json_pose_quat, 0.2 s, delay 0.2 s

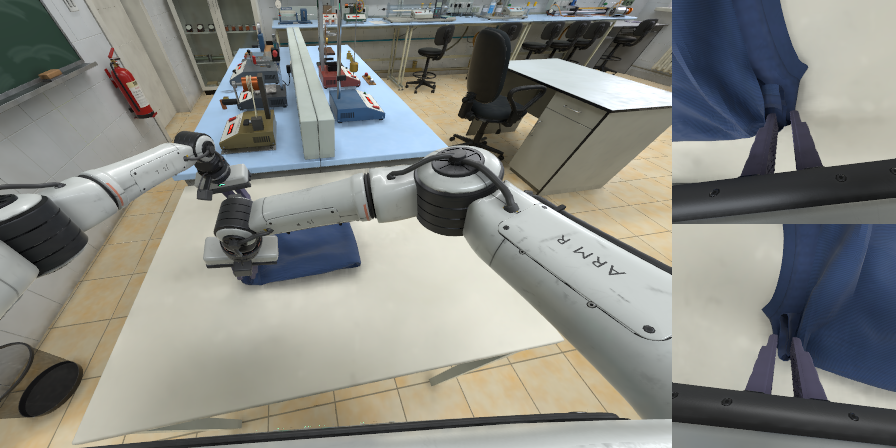R 442 203 837, 20 28 -94, 17 -95 -24, 19. L 690 253 835, 27 -10 -96, -8 99 -13, 19. Base. Head -3 48. Camera 149 -4 1334, 67 -4 -74, -5 -100 0
{"right": {"position": [0.442, 0.203, 0.837], "rotation": [0.132, -0.982, -0.073, -0.113], "gripper": 0.019}, "left": {"position": [0.690, 0.253, 0.835], "rotation": [0.135, -0.050, 0.988, -0.057], "gripper": 0.019}, "base": [0.000, 0.000, 0.000], "head": [-0.054, 0.838]}

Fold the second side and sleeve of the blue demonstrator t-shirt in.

{"right": {"position": [0.436, 0.200, 0.853], "rotation": [0.142, -0.980, -0.072, -0.117], "gripper": 0.016}, "left": {"position": [0.688, 0.259, 0.852], "rotation": [0.135, -0.049, 0.989, -0.040], "gripper": 0.016}}
